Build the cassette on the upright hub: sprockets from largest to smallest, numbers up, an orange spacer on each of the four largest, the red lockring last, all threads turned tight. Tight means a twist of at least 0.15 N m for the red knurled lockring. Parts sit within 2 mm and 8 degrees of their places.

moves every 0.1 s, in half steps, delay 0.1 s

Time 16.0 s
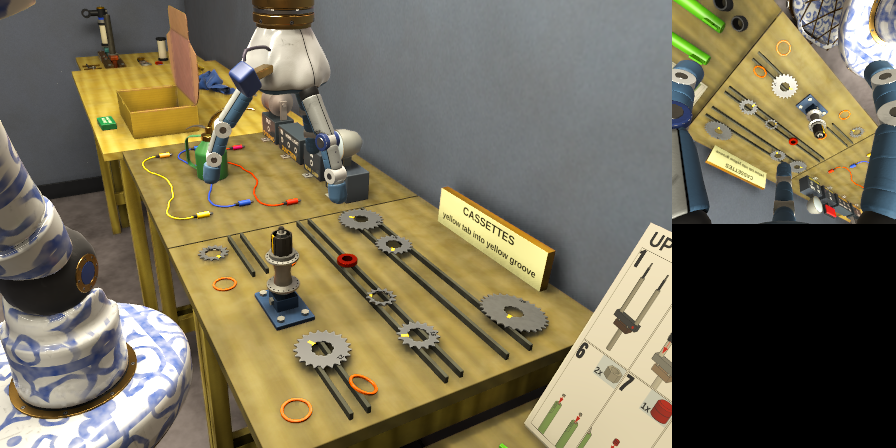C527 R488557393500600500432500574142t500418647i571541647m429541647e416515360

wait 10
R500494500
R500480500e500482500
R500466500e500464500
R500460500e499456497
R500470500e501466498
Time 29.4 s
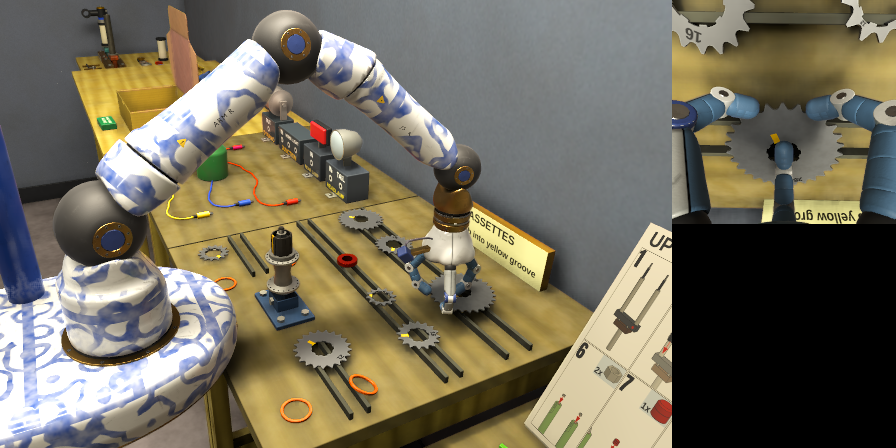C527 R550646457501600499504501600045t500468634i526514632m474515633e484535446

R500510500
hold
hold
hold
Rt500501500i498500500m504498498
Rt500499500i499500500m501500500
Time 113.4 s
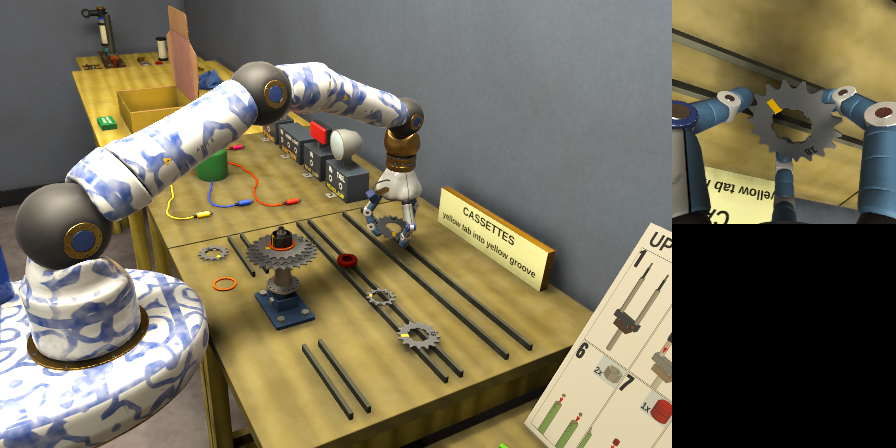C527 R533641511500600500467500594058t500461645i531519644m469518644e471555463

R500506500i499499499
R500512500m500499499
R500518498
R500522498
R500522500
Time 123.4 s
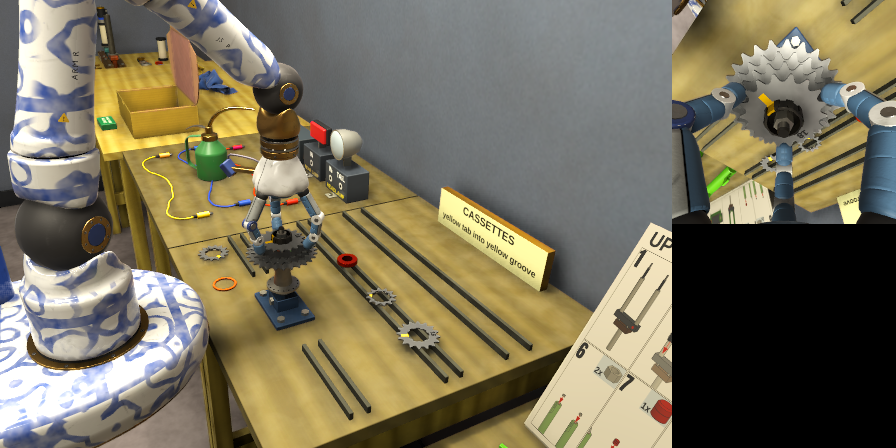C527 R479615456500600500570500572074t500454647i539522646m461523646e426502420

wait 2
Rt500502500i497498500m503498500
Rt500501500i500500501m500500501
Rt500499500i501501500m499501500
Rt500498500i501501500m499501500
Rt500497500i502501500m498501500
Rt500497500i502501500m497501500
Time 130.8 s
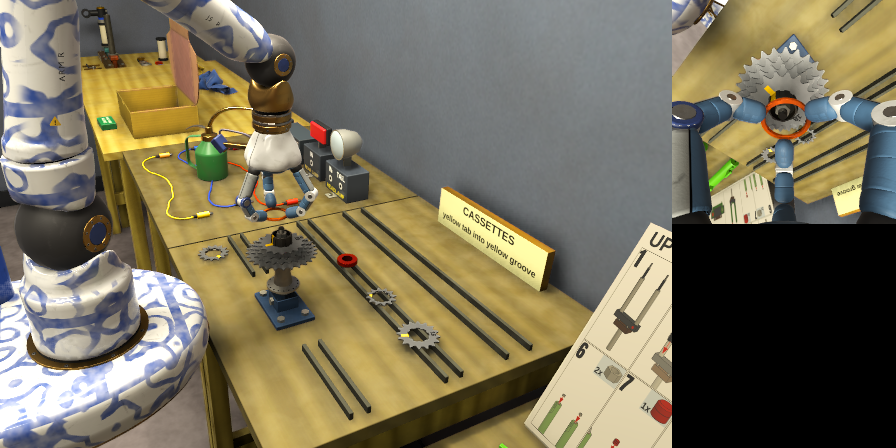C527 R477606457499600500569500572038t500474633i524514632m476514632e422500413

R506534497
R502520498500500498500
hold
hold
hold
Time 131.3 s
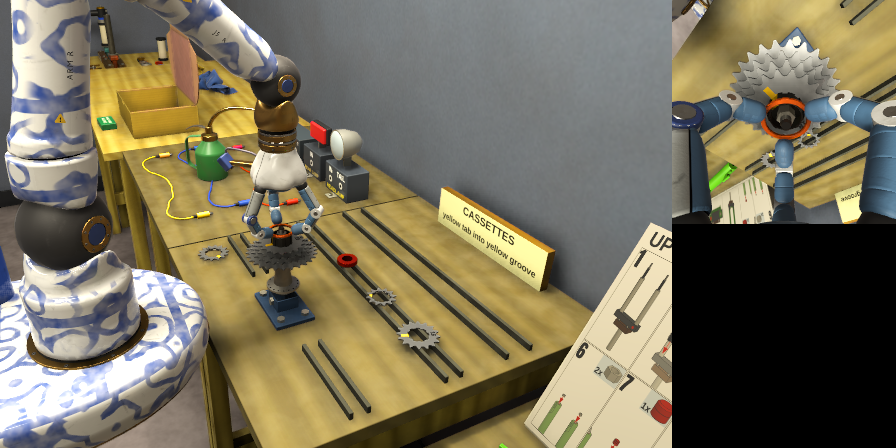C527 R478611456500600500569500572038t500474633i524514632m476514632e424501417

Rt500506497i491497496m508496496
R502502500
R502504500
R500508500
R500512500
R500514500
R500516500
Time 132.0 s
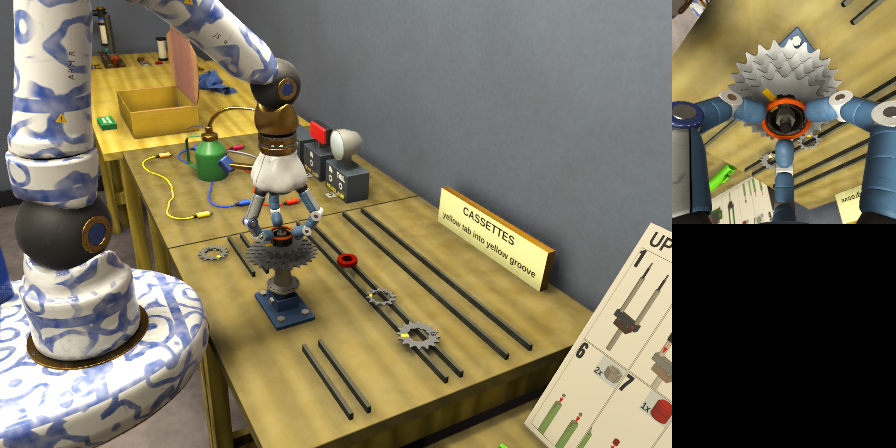C527 R478613456500600500569500572038t500475633i524514632m476514632e425501419

R500516500
R500510500
R500504500
hold
hold
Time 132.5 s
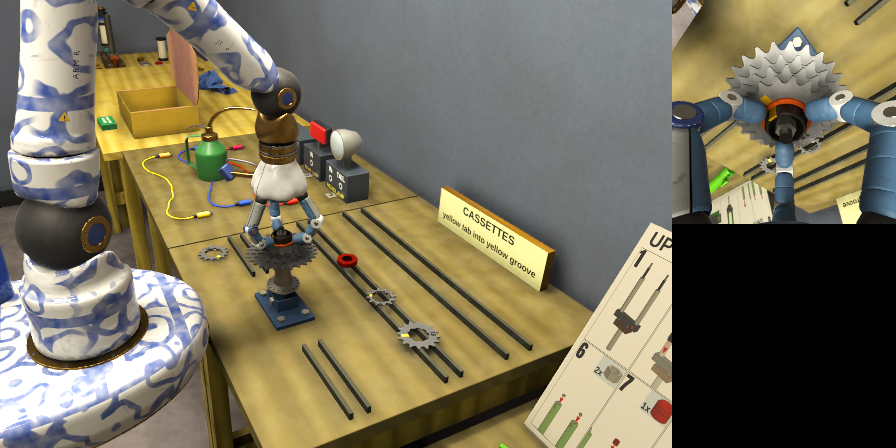C527 R478616456500600500569500572038t500475633i524514632m476514632e426502421

Rt500504498i493498497m506497497
Rt500501499i498499499m502499499
Rt500499500i501500500m499500500
Rt500498500i501501500m499501500
Rt500498500i502501500m498501500
Rt500494501i505503502m495503501
Ri503502501m496502501
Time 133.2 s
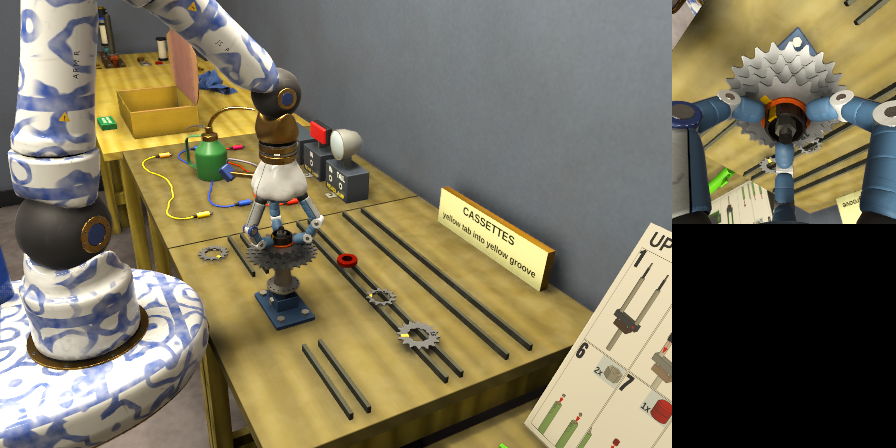C527 R478616456500600500569500572041t500473633i525515633m475515632e426502421

Rt500496501i502501501m497501501
hold
hold
R500498500t500498502i502501503m498501503
R500486500t500494507i507504510m493504510
R504474496t500488512i512507512m489507512
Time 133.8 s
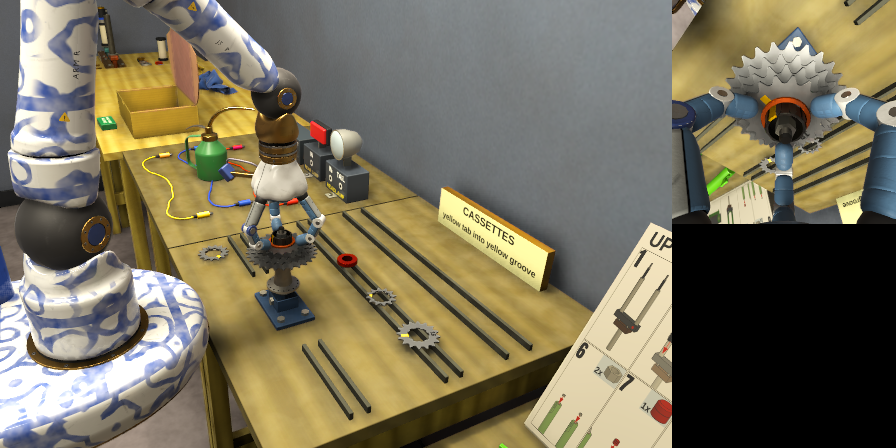C527 R478616456500600500569500572052t500467635i530517636m470517635e426502421

R529468487500498500500t500488510m490506509
R558474478500494500500
R585492470500492502500
R600512466500490500500e550522561
R604530462500490500500t500499500
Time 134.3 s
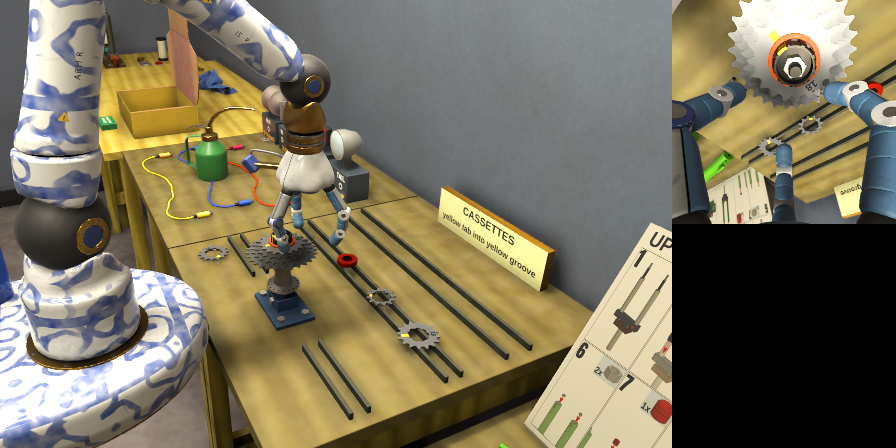C527 R492611451499600500566500575078t500454647i541524646m459524646e429502422

R602542462500492498500t500499500
R600552462500492498500
R598556464500492498500
R596558463500492498500
R594558463500492498500
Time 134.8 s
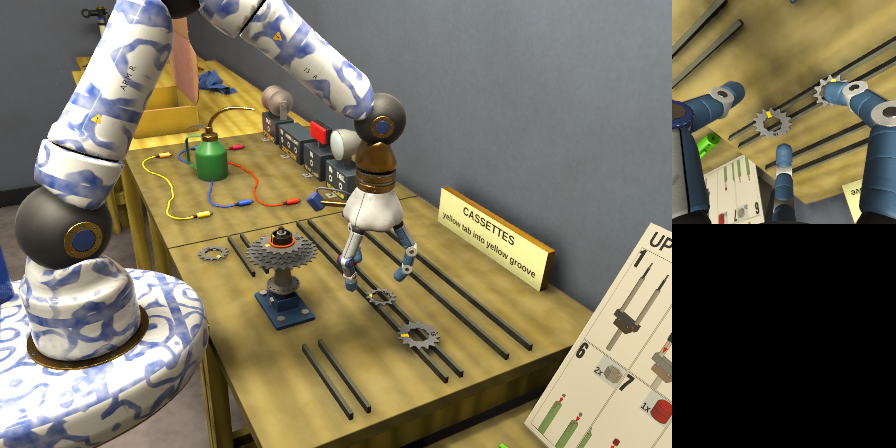C527 R518623441499600500560501580079t500453647i541524646m459524646e449513436

R588556467500494498500
R575552473500494498500
R548544483
R523534492
R506518499
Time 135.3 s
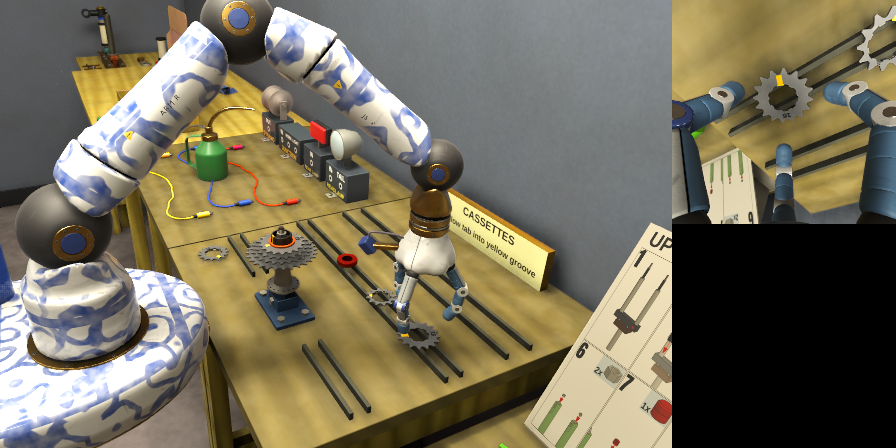C527 R536636434498600500556501583079t500453647i541524646m459524646e469527437

hold
hold
hold
R500500500
R500502500
R502512500500498498500
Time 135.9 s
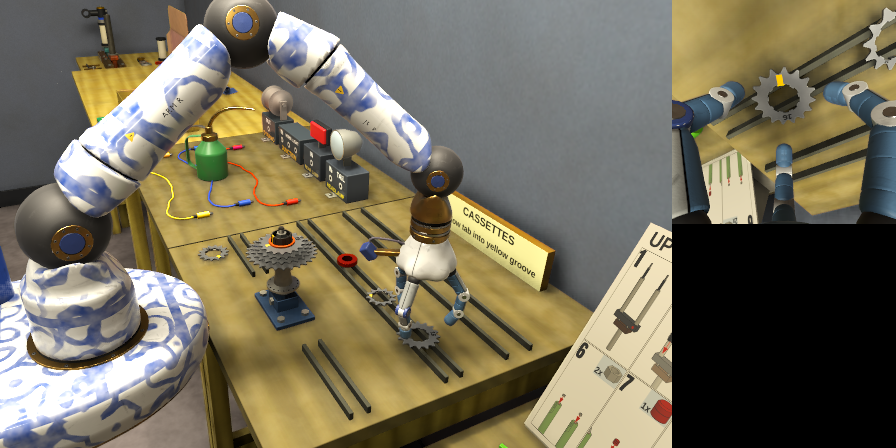C527 R536638434499600500556500583079t500453647i541524646m459524646e470528437

R502522500500496498500
R502530500500494500500
R502532498500494500500
R502530498
R500522500
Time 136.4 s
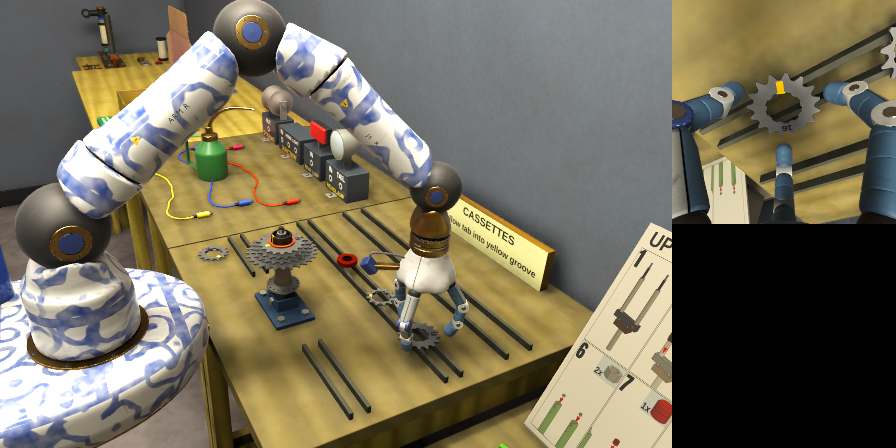C527 R537644434500600500552500585079t500453647i541524646m459524646e473531437

R500512500
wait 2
Rt500502500i499499500m502499500
Rt500504500i495497500m505497500
Rt500502500i498499500m502499500
Rt500502500i497498500m503498500
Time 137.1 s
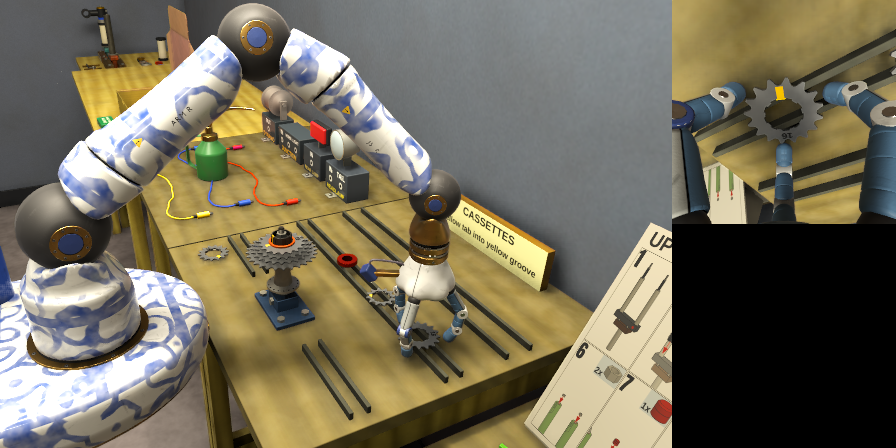C527 R537647434500600500552500585076t500454647i540523646m460523646e474532437

Rt500505499i495497499m505497499
Rt500501500i498499500m502499500
Rt500504500i495497499m505497499
Ri495497499m505497499
hold
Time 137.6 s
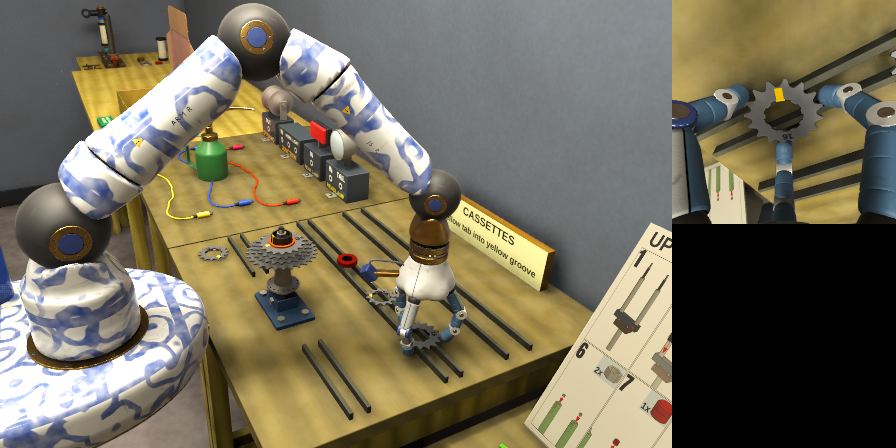C527 R537647434500600500552500585068t500457647i536521646m464521646e474532437

Rt500503499
R500498500
R500488500
R500476500
R500470500
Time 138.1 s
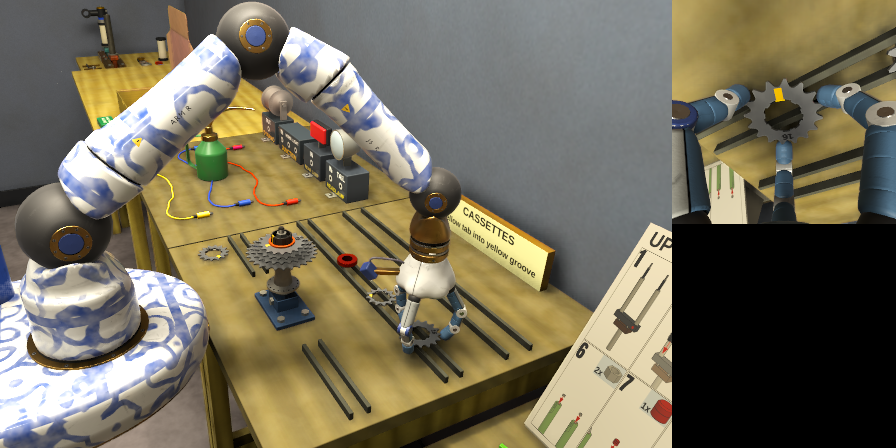C527 R537645434500600500552500585067t500458646i536521646m465521646e474532437

R500472500
R498482500
hold
hold
hold
R500490502e493498507
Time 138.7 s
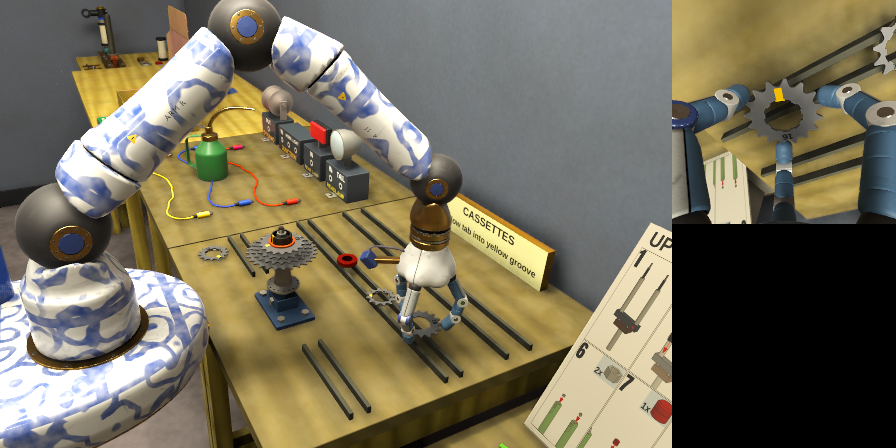C527 R537640434500600500552500585067t500458646i536521646m465521646e471529436

R494476503
R475458510500496500500
R454446518500492500500
R437438524500490500500
R429434527500488500500
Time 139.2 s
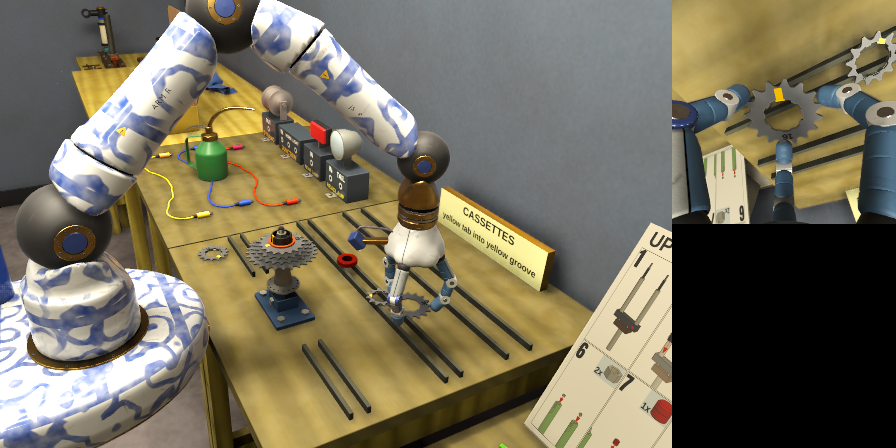C527 R530631437501600500549500587067t500458646i536521646m465521646e465523437

R425432529500488502500
R423430528500488502500
R423430528500488502500
R421432528498486502500
R419436530498488502500
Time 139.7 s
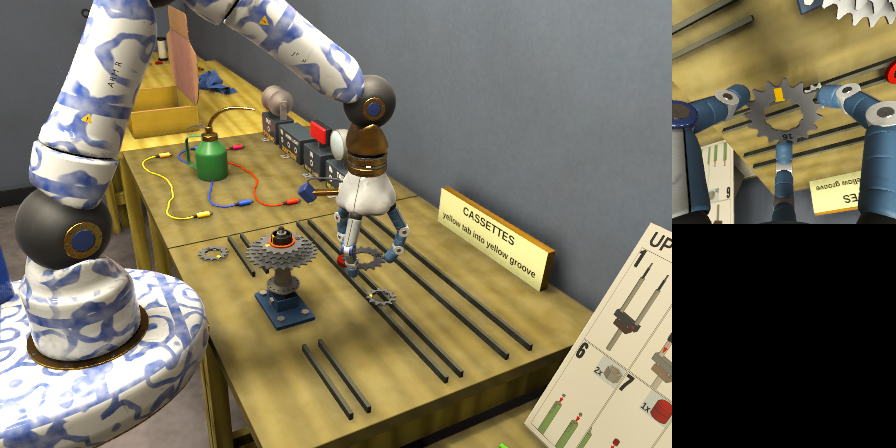C527 R511614444501600500539499592067t500458646i536521646m465521646e444509431

R416440532500488502500
R412450533500486502500
R408464535500484502500
R414490534500482502500
R427512529500484504500
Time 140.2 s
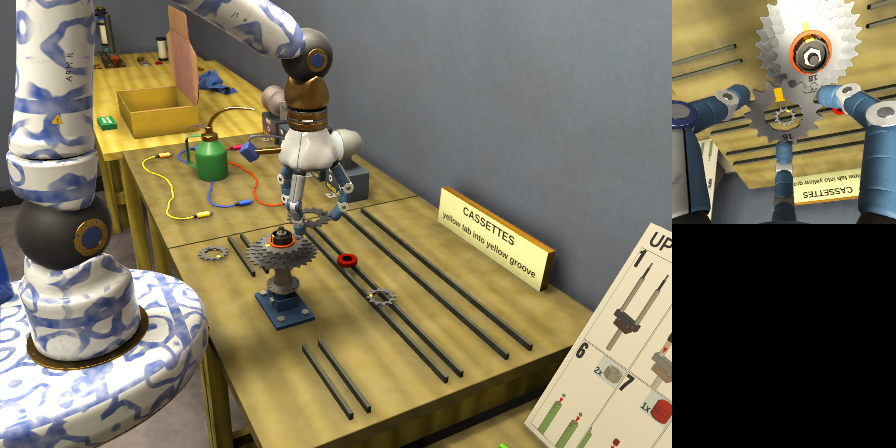C527 R488601453501600500527499596067t500458646i536521646m465521646e426502417

R450530519
R471538511500496502500
R487538505
R496530502
R500516500
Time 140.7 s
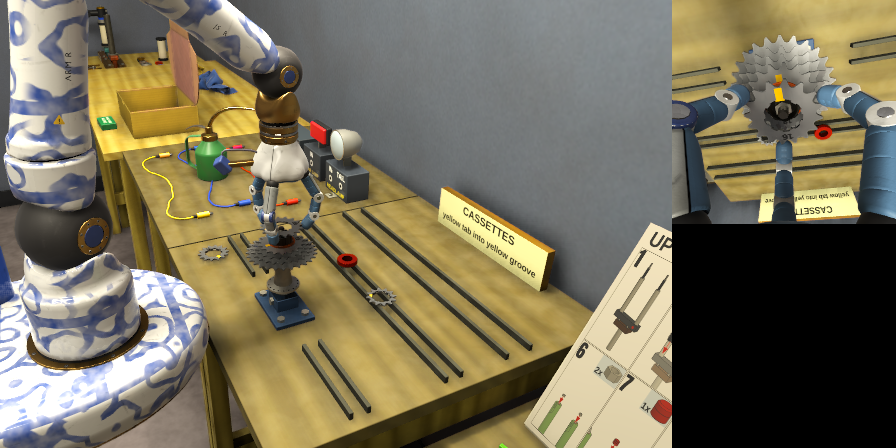C527 R479609456500600500521500598067t500458646i536521646m465521646e424501416

hold
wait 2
R500500498
R498504498
R498510500
R500514500
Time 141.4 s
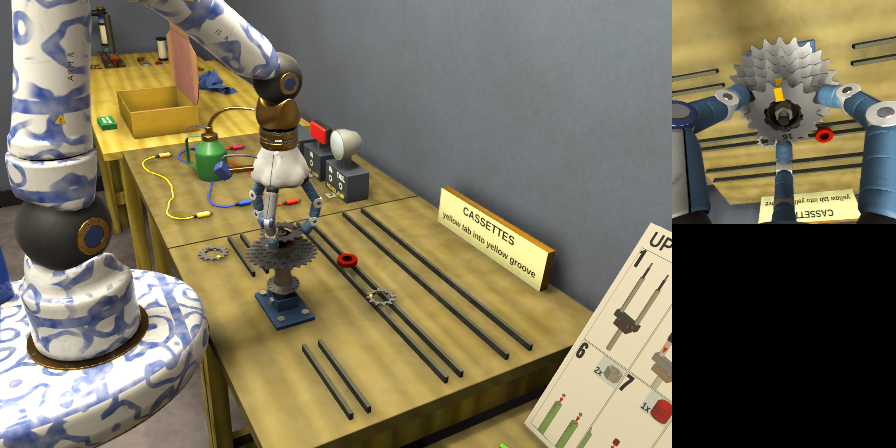C527 R479611456500600500521500598067t500458646i536521646m465521646e425501417

R502514500
R500508500
hold
hold
hold
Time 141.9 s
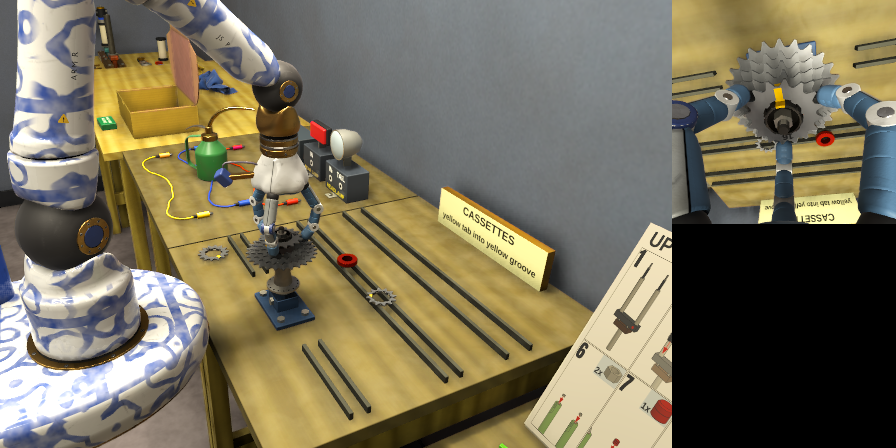C527 R478614456500600500521500598067t500458646i536521646m464521646e426502419

R500500500t500502500i498498500m502498500
Rt500501500i499500500m500500501
Rt500499501i501501501m499501501
Rt500498500i502501500m499501500
Rt500497500i502501500m498501500
Rt500497500i503501500m498501500
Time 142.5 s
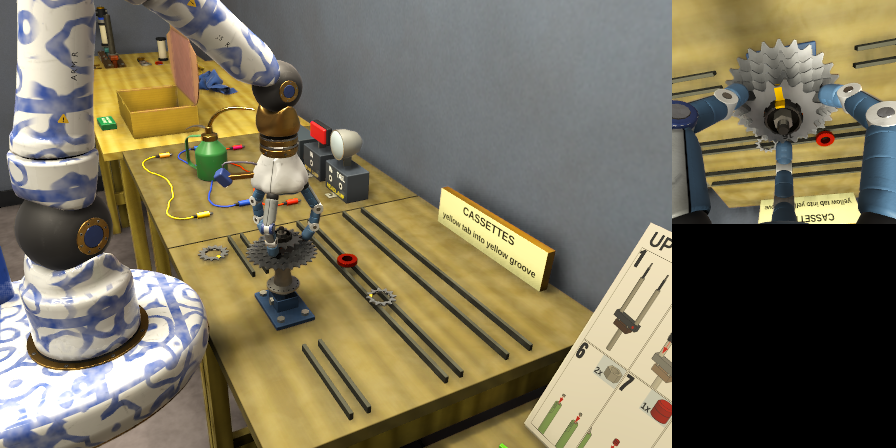C527 R478614456500600500521500598070t500456647i537522646m463521647e426502419

Ri502501500m498501500
Rt500498500i502501500m497502500
Ri502501500
Ri502501500
hold
Ri501501500
R500492500t500506497i495497497m505497497
R500480500t500510492i490494490m510494490
R487476513498502498500t500512489i489494488m510494488
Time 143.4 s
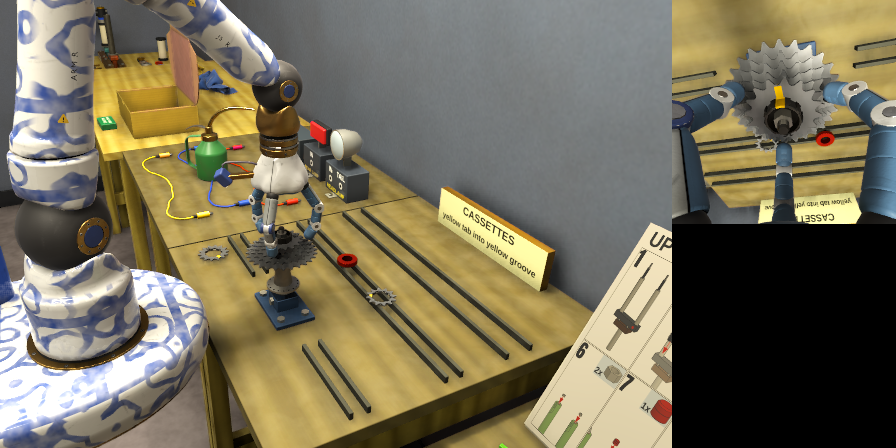C527 R478613456500600500521500598076t500454646i540523646m461523646e425502418

R464482539496508498500t500512489i490494489m510494489
R444496563496512498500t500510493i490495494m510494494
R434516574496514496500i490495498m510494498
R432536576496512496500i495497499m505497499
R432550574496510498500t500503500i496497500m505497500
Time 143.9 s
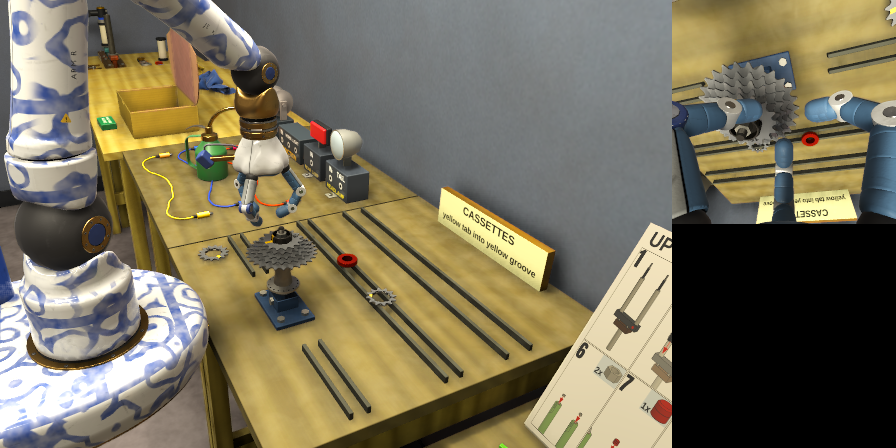C527 R468611467503600497528502596038t500472633i523513632m477513633e423501419

R435560570496510498500t500505500i497498500e496518576
R439566568498510498500t500507500
R439568566498510498500t500506497i494497496m506497496
R439568566498510498500t500501500i499500500m501500500
R444566563498510498500t500501499i496498498m504498498
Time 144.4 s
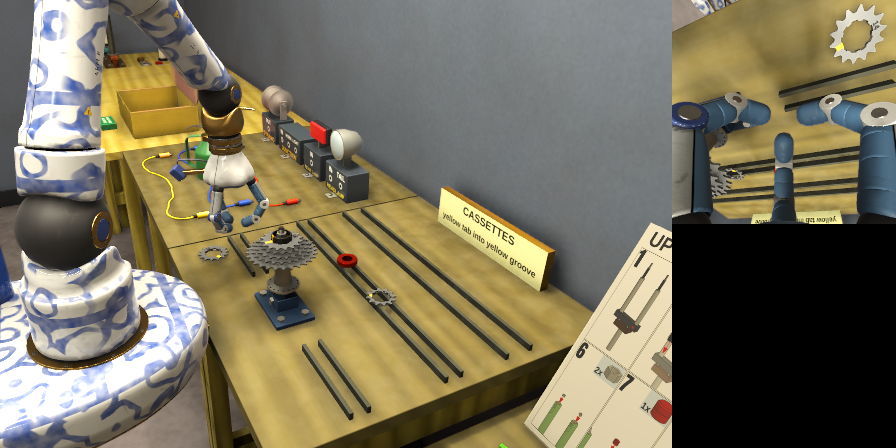C527 R452626485505600493537505593024t500479632i517510632m483510632e422507439

R448564557498510498500t500506497i491495495m509495495
R464556543500508498500t500500501i502501501m498501501
R480544522
R493526505
hold
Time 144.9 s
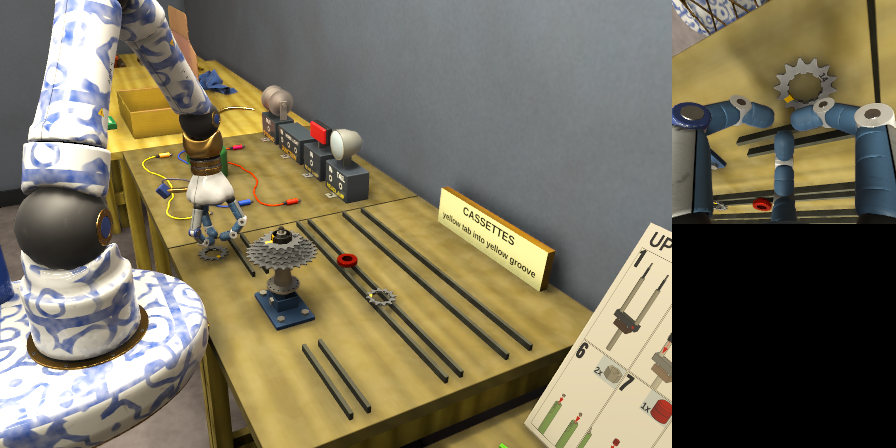C527 R440642498507599490544506590019t500481632i515509631m486509631e418516456

Ri501500501
hold
hold
R502510498500506500500
R503520494500514500500
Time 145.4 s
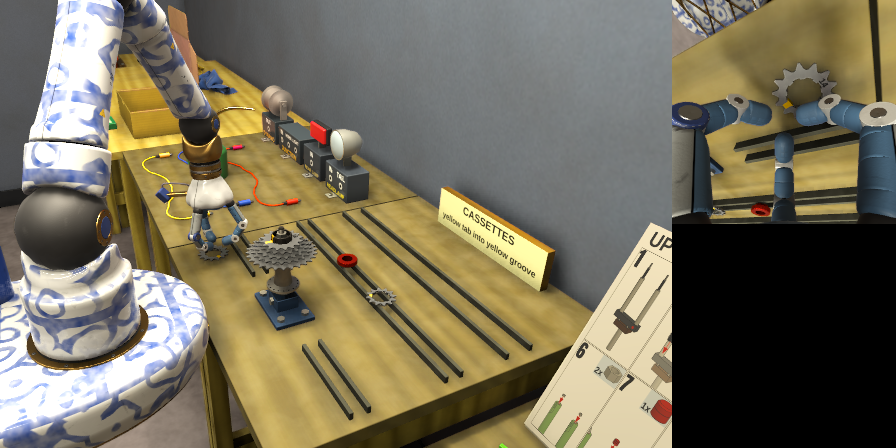C527 R440643498506599491544505590025t500479633i518510633m483510632e418516457

R503526492500516500500
R501526492500512500500
R501524494
R502518498500502500500
R502510498
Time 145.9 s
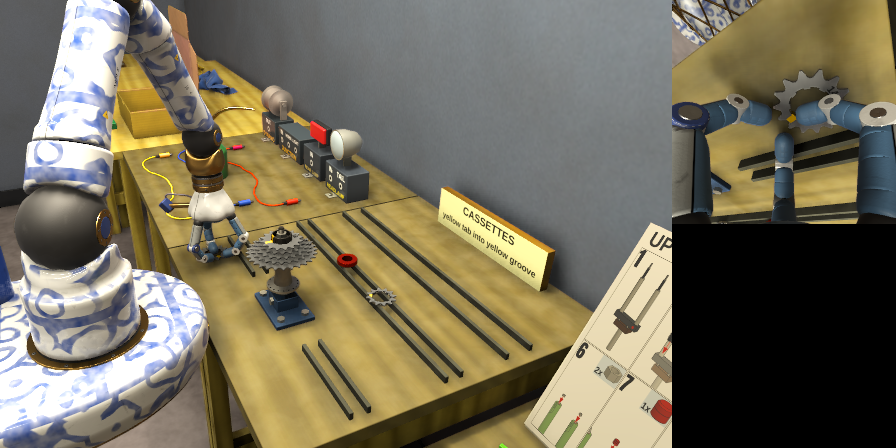C527 R440650496505599490553505585025t500479633i518510633m483510632e419519460

R500504500
hold
Rt500503500i498499500m502499500
Rt500505500i496498500m504498500
Rt500505500
Rt500500499i499499500m501499500
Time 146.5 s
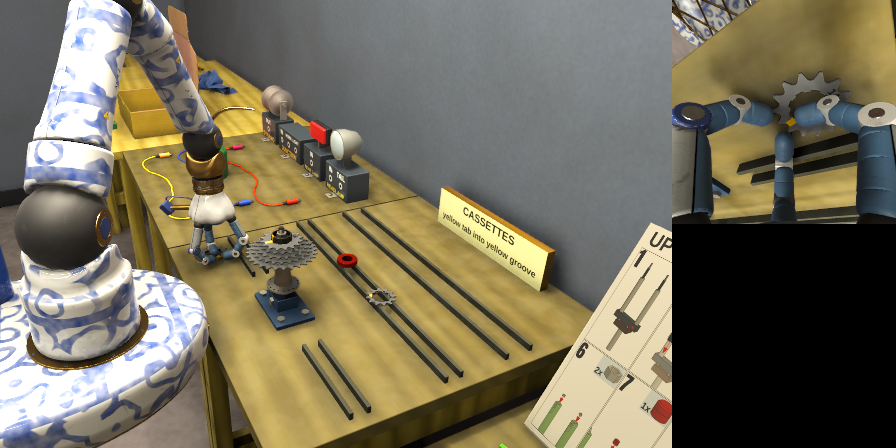C527 R440650496505599491553505585020t500482633i516509632m484509632e419520461

Rt500502499i498499499m503498499
Rt500503498i496498497m504497497
Rt500503499i497499498m503498498
Ri497499499
R500496500i497498498
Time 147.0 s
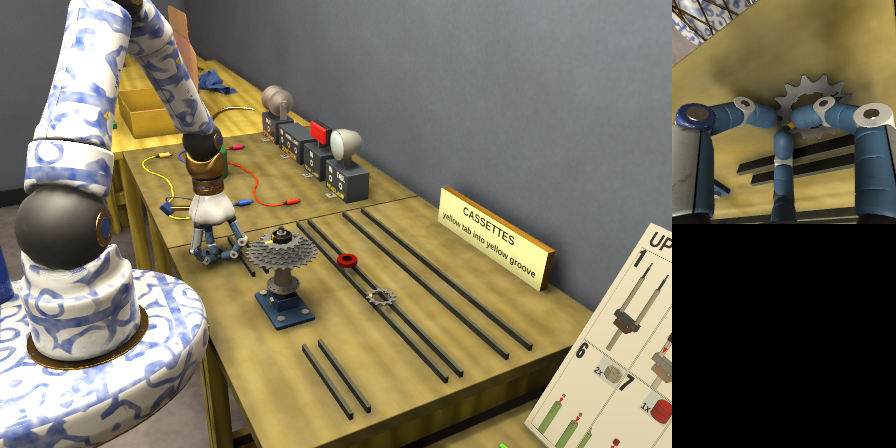C527 R441651496505599490553505585015t500485632i514508632m486507632e419520461

R500488500i496498498m504499498
R500478502
R498472502
R498472502
R500482502
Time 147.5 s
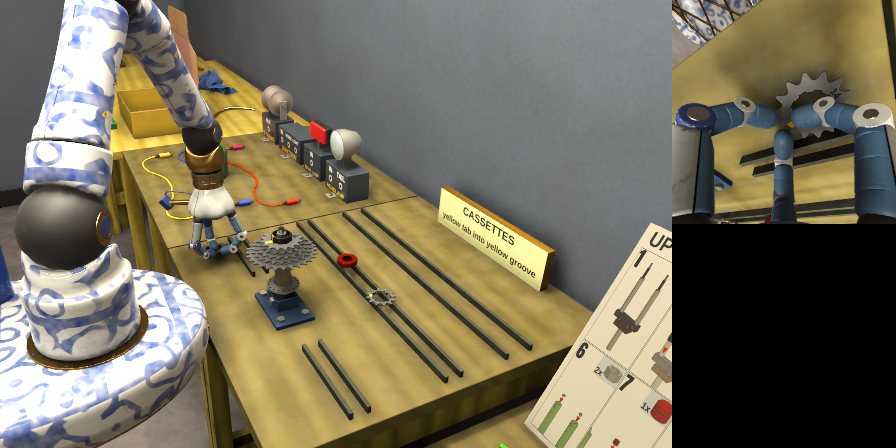C527 R440647496505599490553505585015t500485632i514508632m487507632e419518459

hold
R500498500
hold
R500498500
R502492500
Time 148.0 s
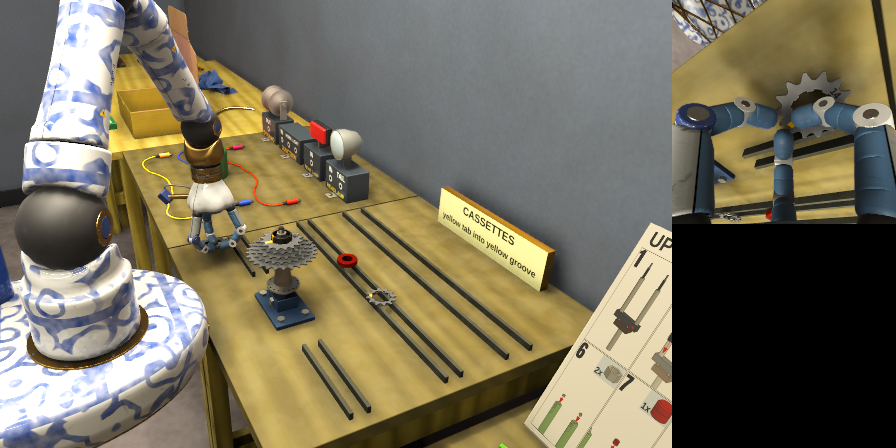C527 R440644496505599490553505585015t500485632i514508632m487507632e418517457

R508484501502500502500i496497497
R532482501506500505500
R556488500511500507500
R572498499515500510500
R572506499515500510500
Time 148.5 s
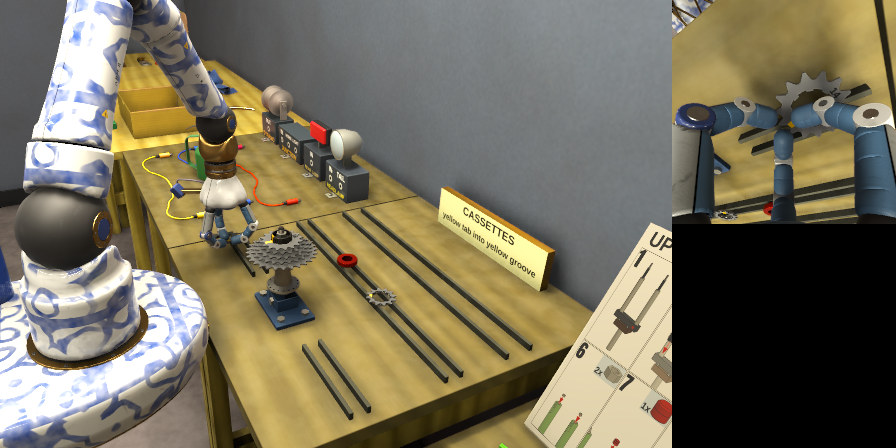C527 R448642497502600496553503585015t500485632i514508632m487507632e423515455

R546516501510500505500
R518526502m504500499
R502526500
R500518500
R500510498
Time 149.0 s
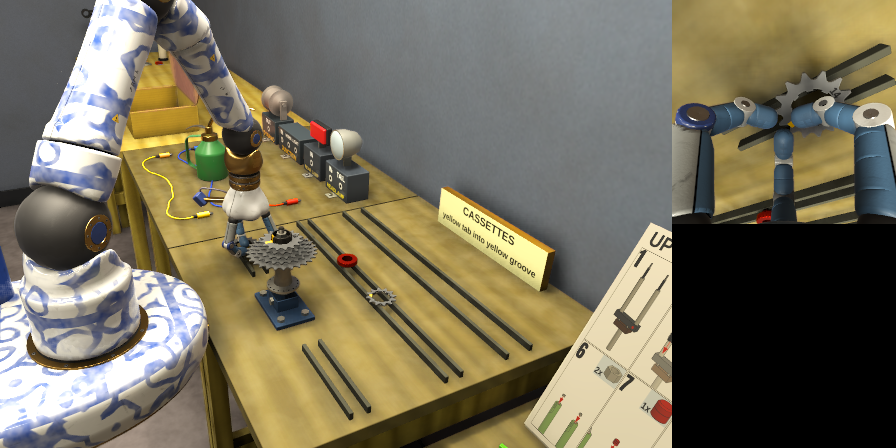C527 R456647497498600501553500585015t500485632i514508632m487507632e433518455

hold
hold
hold
Rt500501499i498499498m502500499
Rt500500501i499500500m501500500
Rt500499500i501500500m499500500
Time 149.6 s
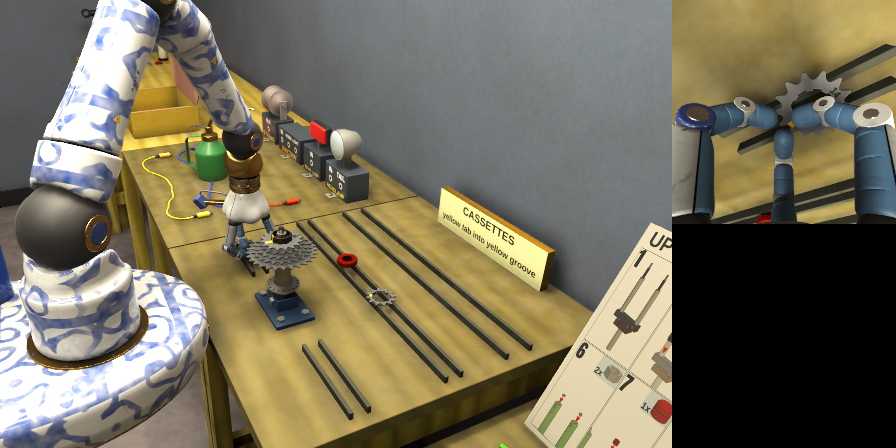C527 R456647497498600501553500585015t500485632i514508632m487507632e433518456

Rt500498500i502501500m498501500
Rt500497500i503501500m497502500
Rt500496500i503502500m497502500
Rt500495500i504502500m495503500
Ri503502500
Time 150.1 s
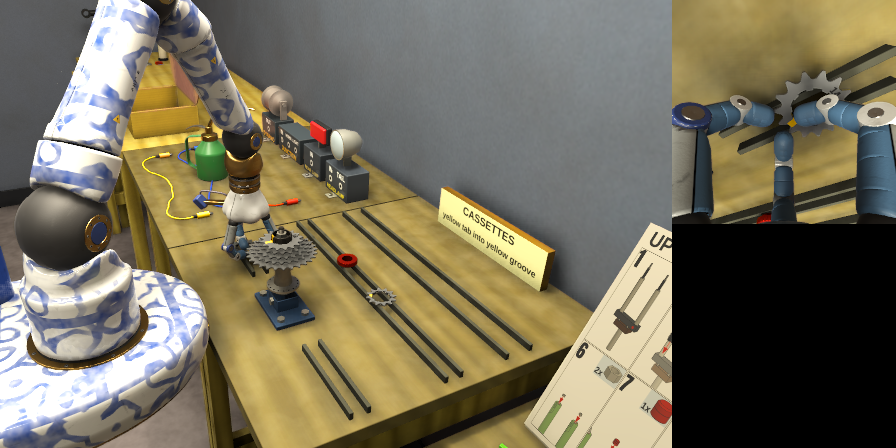C527 R456647497498600501553500585022t500481632i517509632m484509632e433518456

hold
hold
R500494500
R500484500
R500480502t500494500i504503500m496503500
R498480504t500489502i509506502m491506502
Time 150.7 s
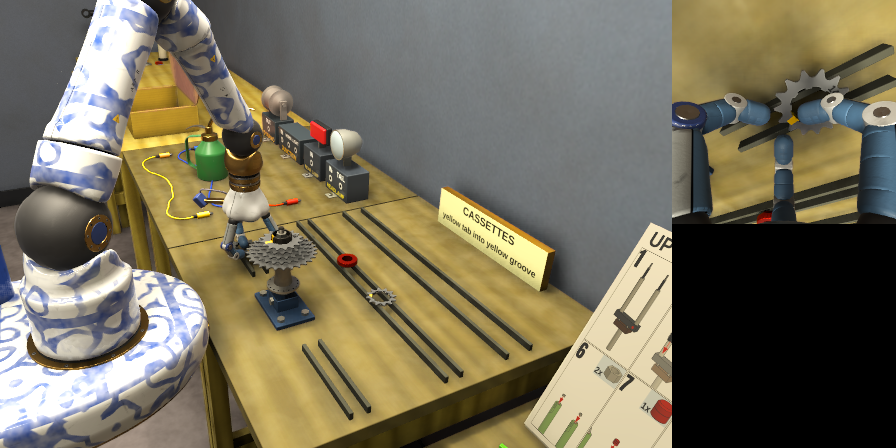C527 R456646497499600501553500585028t500478632i519511632m481511632e433517455

R495482508t500487506i513508508m487508508e486494497
R495486510t500486511i512507511m488507511
R495488510t500491510i510506510m490505510
R497488510t500495506
R495488510
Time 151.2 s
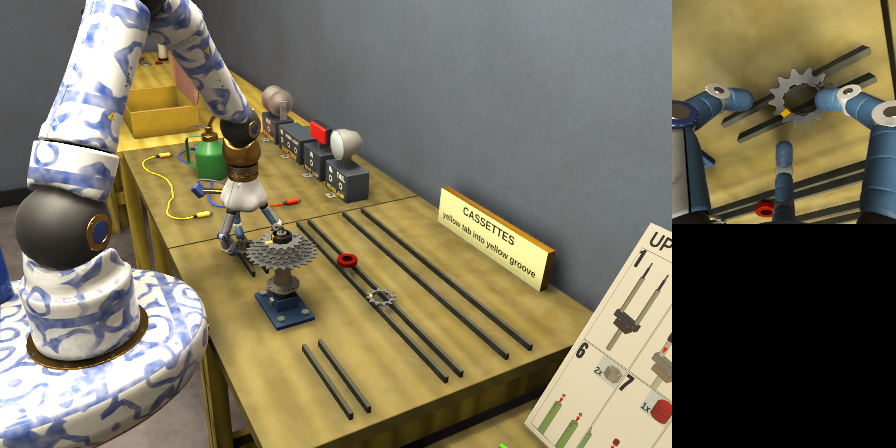C527 R455642499498600501553500585064t500460643i535520643m465520643e430516454

R495488512498500498500
R495488512
R495488510t500498500
R497488510
R497488510
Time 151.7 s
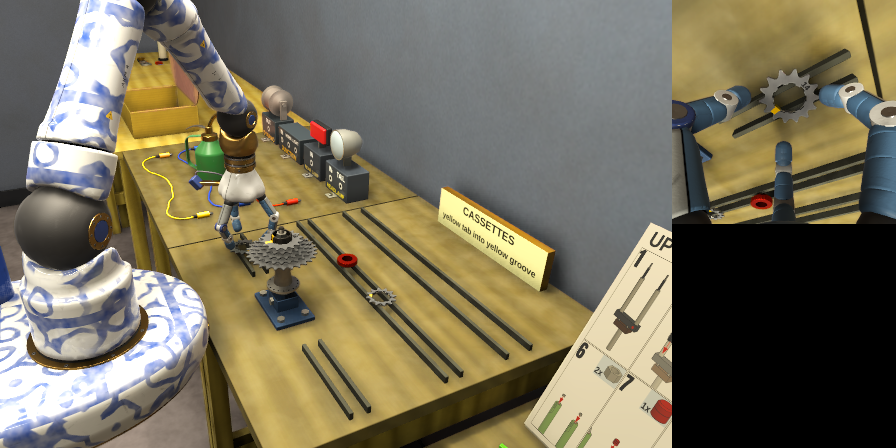C527 R454639502499600500553500585069t500458645i537522645m463521645e428515454

R497492508
hold
hold
hold
R500510498498506500500
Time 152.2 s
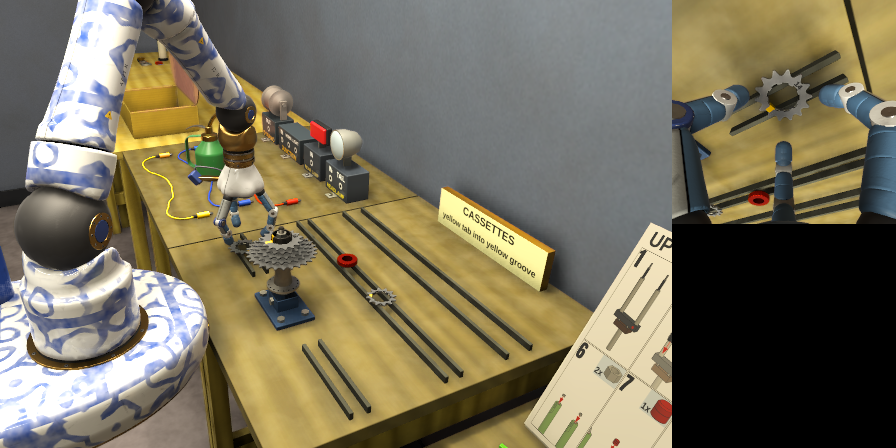C527 R453637503499600500553500585070t500457645i537522645m463521645e427515454

R500522498498512498500
R498530500500512498500
R498532500500510500500
R500528500500506500500
R500522500t500501500i499499500m501500500
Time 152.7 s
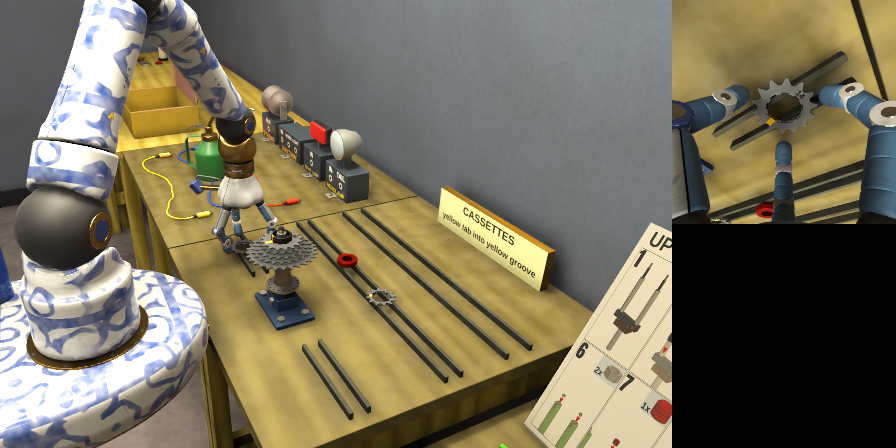C527 R453644503500600499560500580070t500457645i537522645m463521645e428518457

R498514500t500504499i495497499m505497499
R500508498t500502498i498499498m501499498
Rt500503499i497498499m504498499
R500500500t500503499i496498499m504498499
Rt500500498i500500498m500500498
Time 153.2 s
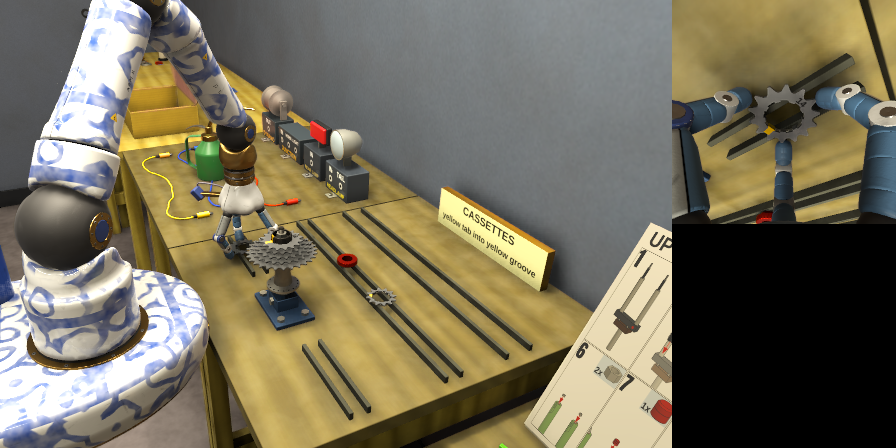C527 R453646503500600500560500580062t500461644i534520644m466519644e428520459

Rt500501499i498499499m501499499
Rt500502499i497498499m502499499
Rt500503499i496498498m504498498
hold
Rt500503499
R500498500
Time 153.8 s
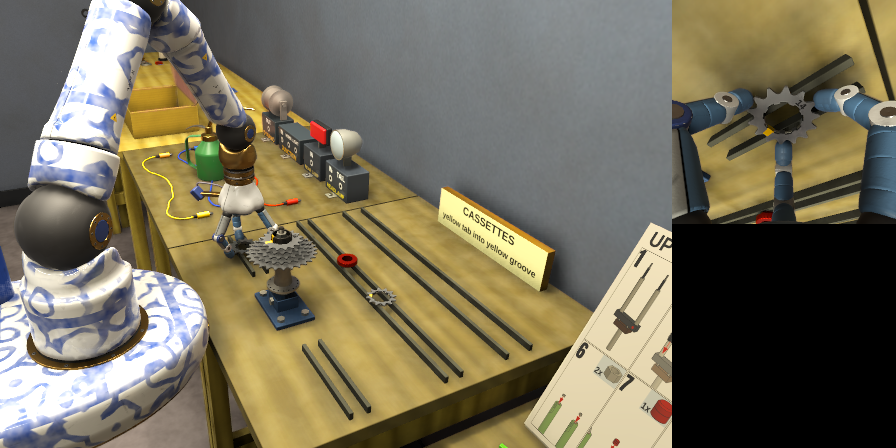C527 R453646503500600500560500580059t500462642i532519642m468518642e428520459

R500488500
R500476498
R500470498
R500472500
R500482500
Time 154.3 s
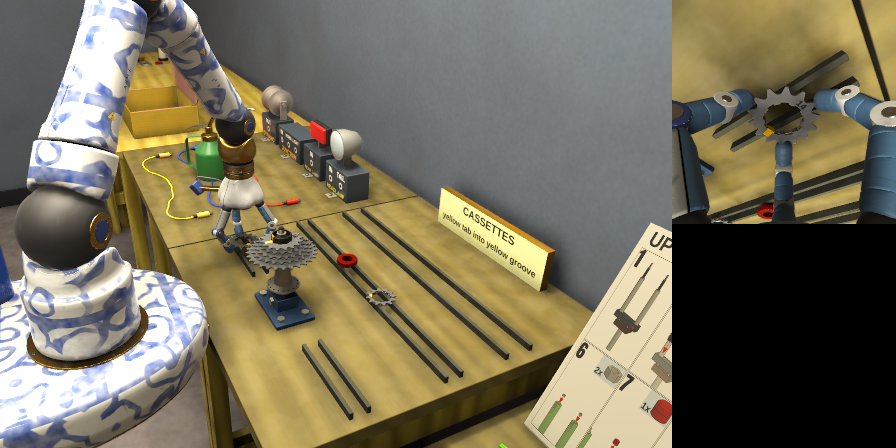C527 R453642503500600500560500580059t500462642i532519642m468518641e427518457

R500494500
hold
hold
R502486498500502500500
R505472494500506500500
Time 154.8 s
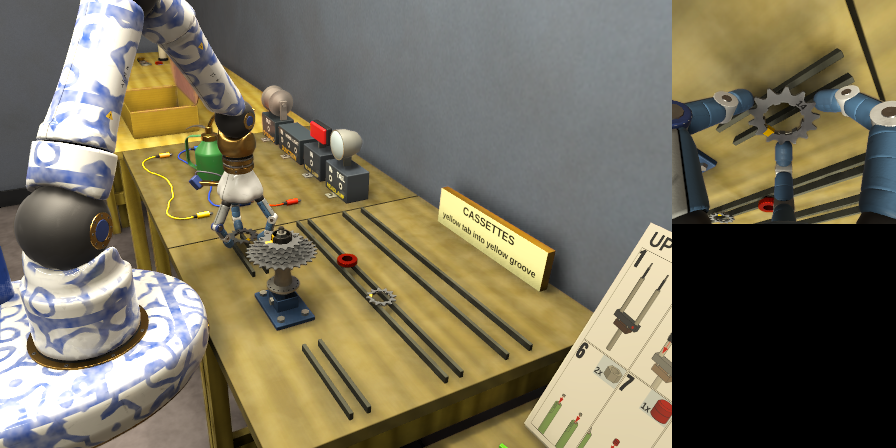C527 R453640503500600500560500580059t500462642i532519642m468518641e427517456

R508460483500518500500
R515454471500530500500
R518452466500538500500
R519452466500540500500
R518452464498540500500
